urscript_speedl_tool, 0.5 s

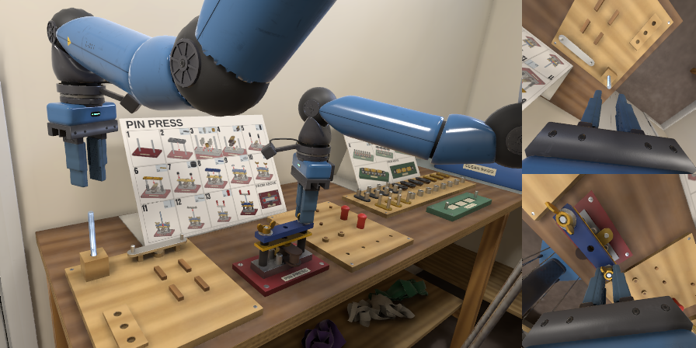R 114 289 671, 0 100 0, -22 0 97, 17. L -279 199 562, 0 100 0, -38 0 -93, 28. Base. Camera 1204, 2 30 96, 100 -7 0

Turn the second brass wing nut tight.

speedl(in_tool([0.000, -0.002, 0.000, 0.00, -0.01, 0.03]), a=5) # right
rq_move(169) # right
speedl(in_tool([0.000, 0.001, 0.035, 0.00, 0.00, 0.00]), a=5) # left
rq_move(179) # left
set_base([0.000, 0.000, 0.000])
